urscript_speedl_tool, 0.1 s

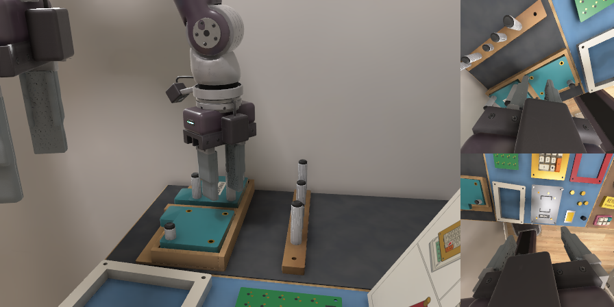R -167 116 326, 0 100 0, 5 0 -100, 94. L -20 262 592, 0 100 0, -79 0 -61, 36. Camera 1203, -1 34 94, 100 3 0

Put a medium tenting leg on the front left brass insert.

speedl(in_tool([0.000, 0.000, 0.000, 0.00, 0.00, 0.00]), a=5) # right
rq_move(0) # right
speedl(in_tool([0.038, -0.114, 0.000, 0.00, -0.03, -1.98]), a=5) # left
rq_move(159) # left
